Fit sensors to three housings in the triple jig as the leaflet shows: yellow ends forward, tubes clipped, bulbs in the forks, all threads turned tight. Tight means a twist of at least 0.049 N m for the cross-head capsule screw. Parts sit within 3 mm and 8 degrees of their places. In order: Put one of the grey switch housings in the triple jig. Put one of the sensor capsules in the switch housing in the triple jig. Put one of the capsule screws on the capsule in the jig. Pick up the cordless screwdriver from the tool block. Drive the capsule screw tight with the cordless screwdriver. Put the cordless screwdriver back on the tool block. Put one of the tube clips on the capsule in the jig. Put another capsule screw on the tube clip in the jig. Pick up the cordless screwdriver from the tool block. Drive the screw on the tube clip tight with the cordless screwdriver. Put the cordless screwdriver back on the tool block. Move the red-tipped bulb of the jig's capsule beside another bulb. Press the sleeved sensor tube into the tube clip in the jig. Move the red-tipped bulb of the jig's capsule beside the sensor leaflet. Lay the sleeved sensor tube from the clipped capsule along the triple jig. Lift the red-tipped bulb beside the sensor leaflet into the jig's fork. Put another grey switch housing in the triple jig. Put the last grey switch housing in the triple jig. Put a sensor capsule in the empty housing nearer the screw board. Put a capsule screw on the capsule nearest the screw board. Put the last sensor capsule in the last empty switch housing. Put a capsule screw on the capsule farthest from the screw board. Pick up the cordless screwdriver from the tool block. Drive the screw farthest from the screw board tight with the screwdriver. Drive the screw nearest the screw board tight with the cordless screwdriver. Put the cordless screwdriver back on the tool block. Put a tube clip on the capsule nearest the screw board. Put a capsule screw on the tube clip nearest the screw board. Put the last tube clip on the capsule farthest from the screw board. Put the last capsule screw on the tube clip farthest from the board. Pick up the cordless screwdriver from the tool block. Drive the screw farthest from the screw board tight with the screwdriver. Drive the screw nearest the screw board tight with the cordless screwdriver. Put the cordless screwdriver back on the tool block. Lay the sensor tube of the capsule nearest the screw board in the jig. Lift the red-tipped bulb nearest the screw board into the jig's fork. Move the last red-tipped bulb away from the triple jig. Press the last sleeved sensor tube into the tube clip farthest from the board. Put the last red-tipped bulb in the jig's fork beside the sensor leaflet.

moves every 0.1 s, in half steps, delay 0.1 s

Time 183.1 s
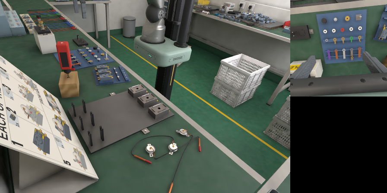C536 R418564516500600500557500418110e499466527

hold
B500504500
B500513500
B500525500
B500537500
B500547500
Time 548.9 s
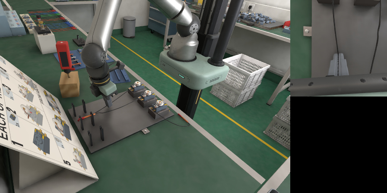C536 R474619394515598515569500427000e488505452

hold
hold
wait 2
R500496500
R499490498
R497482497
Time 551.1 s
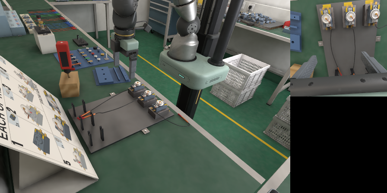C536 R488583402500600500557500418104e518473470

hold
hold
R487500516
R474500537
R461500556e499496533
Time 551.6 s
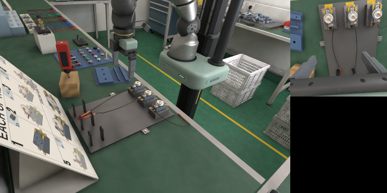C536 R486583405500600500557500418106e519473471

R454500567
R461500559
R474498540
R485500520
hold
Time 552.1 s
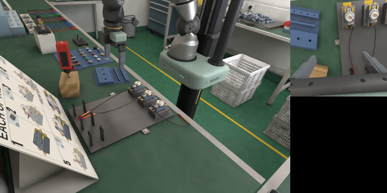C536 R476583419500600500557500418106e519472479

hold
hold
R490508485500498500460
R479518465500494500460
R468528449502490499460
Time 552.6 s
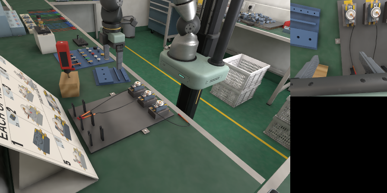C536 R474584417500600500558500419079e517473478

R459534435500486500460
R454540429500484500464
R454540426500484500500e434560456
R454540426498486501500e440564454
R452540428498486501500e448564450
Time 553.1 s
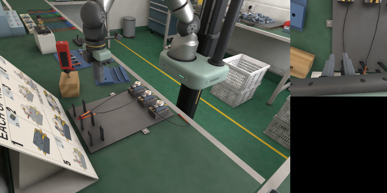C536 R463594398501600500569500428018e500486468

R454540429500484503500e455564446
R458538434500486503500
R468528449500490500500
R479518465500492500500
R489508483498496501500
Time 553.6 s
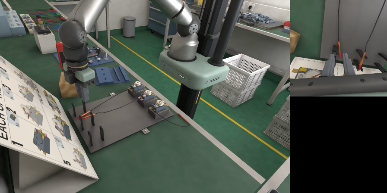C536 R452604381501600501577500436018e488503454

hold
R500500500
hold
R500502500
R496510495
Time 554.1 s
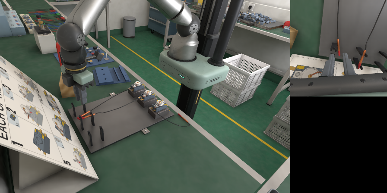C536 R451605380500600500578500437018e487505452

R495524491
R498536494
R499544498
R500546500
R500546500
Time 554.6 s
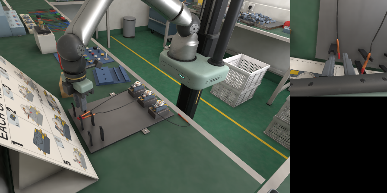C536 R451613379500600500578500437018e486509450

R500538500
R500530500
R500516500
R500506500
hold
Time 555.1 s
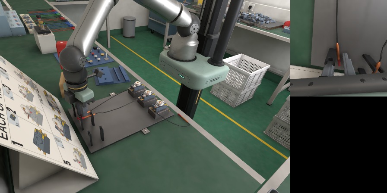C536 R451621379500600500578500437018e484514448

hold
R500500500500500500496
hold
R500500500500500500496
hold
R500500500500500500497
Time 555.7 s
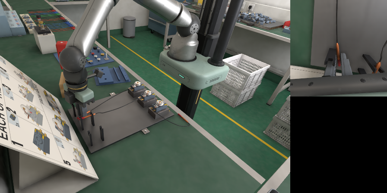C536 R451621379500600500578500437010e484514448

hold
R500500500500500500497
hold
hold
R500500500500500500506
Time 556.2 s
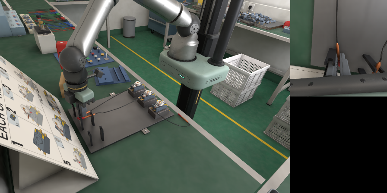C536 R451621379500600500578500437005e484514448

hold
hold
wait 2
R500476500503500497509e498498507
R500452500508500494500
R500442500509500492500
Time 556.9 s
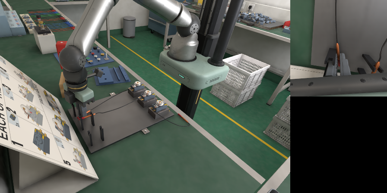C536 R451619379501600501578500437006e484514448

R500444500509500492500
R500452500
R500466500
R497482503500508500500
R494492505500518500500
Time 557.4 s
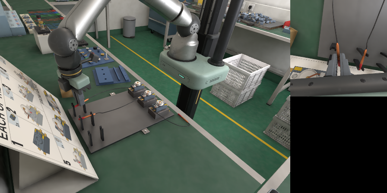C536 R451606379506600507578500437006e486510448

R491500508500526500500
R489504509500528500500
R487506506500524500500
R486508502500520500500
R490516501500512500500
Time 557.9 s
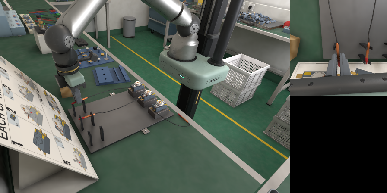C536 R448606381507600505562500422006e486510449

R496522501500506500500
R498522501
R500522500
hold
R500506500
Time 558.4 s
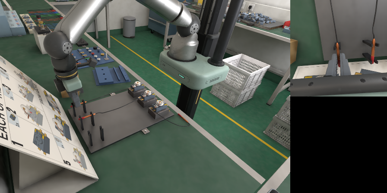C536 R446610381507600505557500418006e485513447

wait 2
R501504502
hold
R504504502
R503504500502500499510
R501502502502500499509
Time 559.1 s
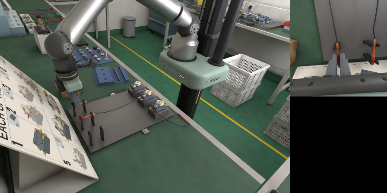C536 R447611381507600505557500418006e485513448

hold
hold
R500500500
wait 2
R500484500
R500466500
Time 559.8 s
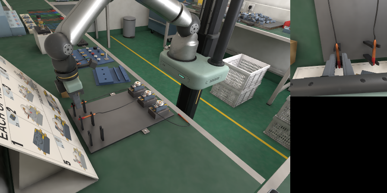C536 R447611381508600506557500418015e485513447

R502454499e506482513
R503452500500496500500
R513466503500482500500
R525486502502470499500
R527498504502466499500
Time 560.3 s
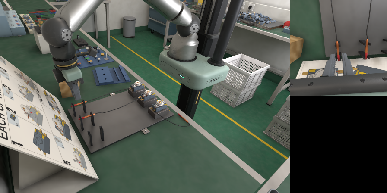C536 R448601381507600506562500422015e487508450

R527500504502464499503
R528500503502462499500
R528500503503462497500
R528500503503464497500
R528500503502464499500
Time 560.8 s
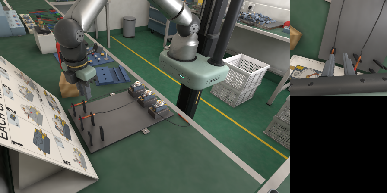C536 R456600382506599510585500448018e488505451

R529502504502464499500
R527502504502464499500
R527500504502464499500e501494507
R528500503503464500500e501494507
R528500503503464500500
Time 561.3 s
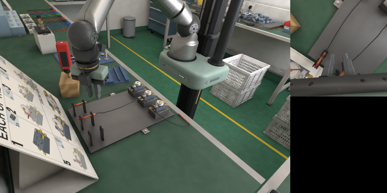C536 R464601383503599513598500480018e489502452

R528500503503464500500
R527500504503464500500
R528502503502464499500
R528500503502464499500
R527500504503464500500
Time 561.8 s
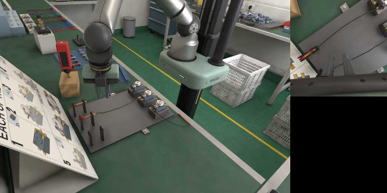C536 R471601384497599515599500516018e491500453

R525500502503464500500
R527500501501464502500
R527500501501464502500
R528502503503464500500e502496506
R527502501503464500500
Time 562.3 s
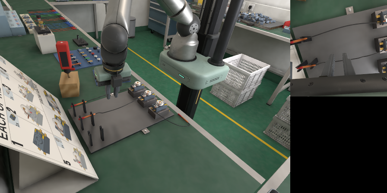C536 R478601385492598515589500546018e493497453

R525500502501464502500
R527498501501464502500
R528500503501464502500
R527502501501464502500
R527500501501462502500
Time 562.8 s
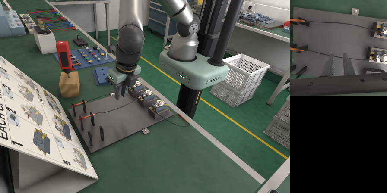C536 R486601386485598513565500576018e495495454

R527500501501464502500e501496507
R527502501501464502500
R527502501501464502500
R527500501500466500500
R517500502500480500500
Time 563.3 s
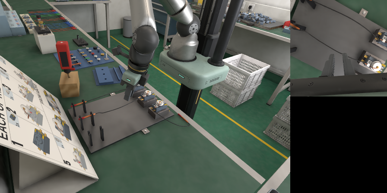C536 R494601386479598507534500594018e496493456

R504500499500494500500
hold
hold
R511500501501484502500
R524500501501468502500
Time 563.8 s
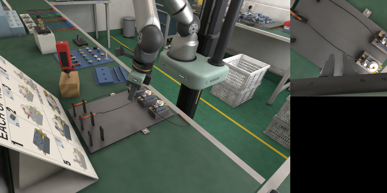C536 R496601386479598505525500597018e497492456

R530500501500464503500
R527500501500464503500
R528502500500464500500e498498507
R528502500500464500500e496500508
R528502500500464503500e501496507
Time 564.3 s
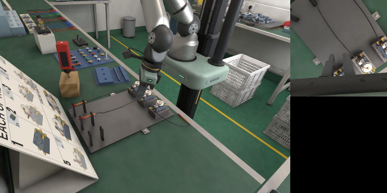C536 R503601386477597498493500600018e498491457

R530500498500464503500
R528500500498464501500
R528500500498464501500
R530500501498462501500
R530500501498462501500
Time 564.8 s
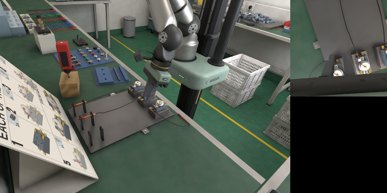C536 R511602386477597489459500591018e499489459

R530500501498464501500e495502507
R530502498498464501500
R528502500498464501500
R530500501498464501500
R530500501498464501500
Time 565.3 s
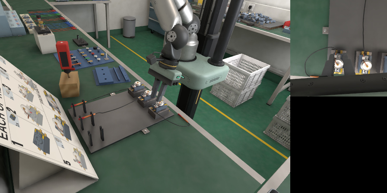C536 R520602386480596480429500571018e498489461

R531500500498464501500
R531502500498464501500e488508505
R531500500498464501500
R531500500499464498500
R531500500497464500500
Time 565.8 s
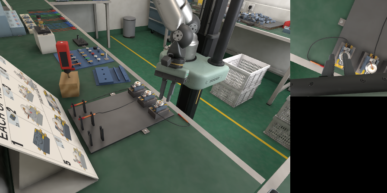C536 R528602386487596473409500542018e497490462

R530502501498464501500
R533502501498464501500
R533500501497464500500
R531500503499462498500e481518505
R533500501499462498500e480522504
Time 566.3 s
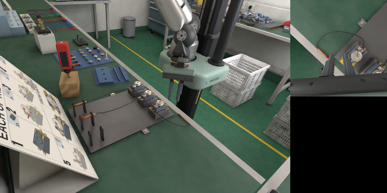C536 R537602387497595469400500508018e495492463

R533502501497464500500e483518501
R533500501497464500500
R530506501499464498500
R525528502499468498500
R523550502499474498500
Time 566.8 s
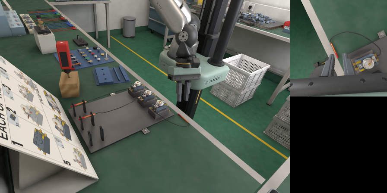C536 R546603387509594468404500472018e490497462

R514556501499486498500
R506548501e486534468
R501528502500500500500
hold
hold
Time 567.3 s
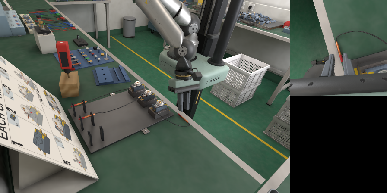C536 R549615388514594469408500461018e486506454

hold
R500500497505500503500
R501500494512500505500
R501502492521500509500
R502502493527500511500
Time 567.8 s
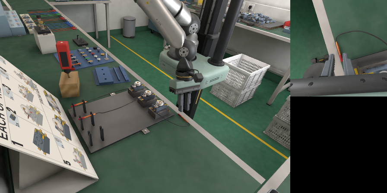C536 R549615387512596473408500461018e488505451

R504502492529500512500
R502500493527500511500
R502500493521500509500
R502500496514500507500
R502500499508500504500
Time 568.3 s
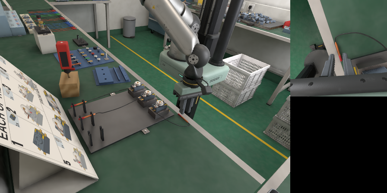C536 R550615385502600497408500461018e494506439

hold
hold
hold
R504514492507500502503
R508528485512500505500
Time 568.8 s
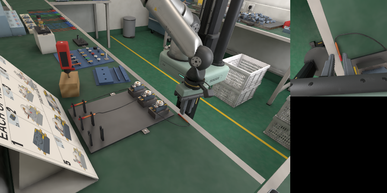C536 R550615385500600500408500461018e495507437

R507538489509500505500
R502536499
R498524501
R500508500500500500500
hold
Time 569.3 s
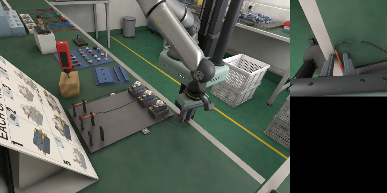C536 R551624383497600507408500461021e497513428

hold
R500500500500500500497
hold
R500500500500500500497
hold
R500500500500500500497
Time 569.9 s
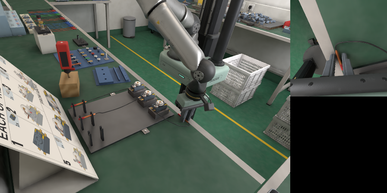C536 R551624383497600507408500461015e497513428

hold
R500500500500500500497
hold
R500500500500500500497
hold
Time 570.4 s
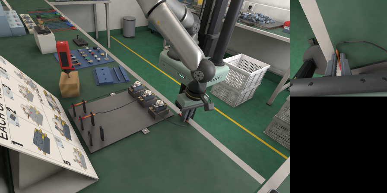C536 R551624383497600507408500461008e497513428

hold
hold
hold
R504478499500500500509
R507454499e501480517
R510438499
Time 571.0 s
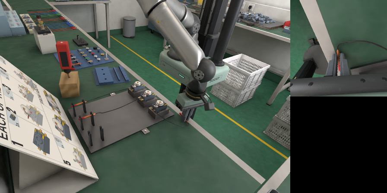C536 R551622383497600507408500461005e498512429

R509432498
R503428497493502498500
R493432495488508495500
R494456490491518495500
R500486482496526498500
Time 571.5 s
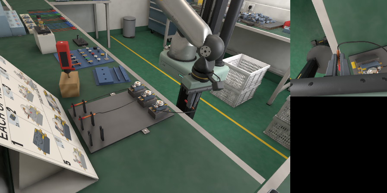C536 R552603382499600502407500463006e498502439

R500500479500530500500
R499500480500530500500
R498500478500530500500
R499500480500530500500e508502488
R498500478498530501500e507502489
